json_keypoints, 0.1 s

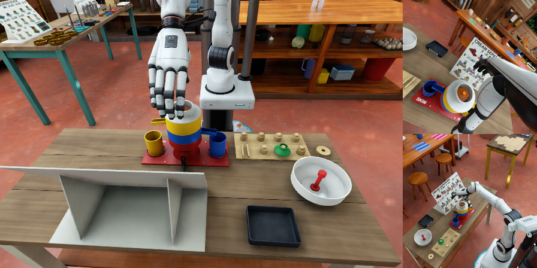R 591 -135 983, 0 1 -100, 100 -1 0, 136, tips 21 -39 162, 30 171 161, 5 171 163, -18 172 157, -39 164 133. Camera 1170 -39 1328, -76 -5 -65, -5 100 -2
{"arm": {"points": [591.5, -135.4, 1103.3, 513.0, -133.5, 983.6, 669.3, -135.7, 983.1], "thumb": [21.5, -38.8, 161.8], "index": [30.1, 170.9, 161.3], "middle": [5.3, 171.2, 162.9], "ring": [-17.8, 171.5, 157.1], "little": [-39.4, 164.1, 133.0]}}

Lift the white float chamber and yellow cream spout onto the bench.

{"arm": {"points": [591.3, -135.8, 1097.7, 512.7, -134.0, 978.0, 669.0, -136.2, 977.5], "thumb": [21.5, -32.8, 164.8], "index": [30.1, 165.9, 166.3], "middle": [5.3, 165.3, 167.9], "ring": [-17.8, 166.5, 161.1], "little": [-39.4, 156.1, 139.0]}}
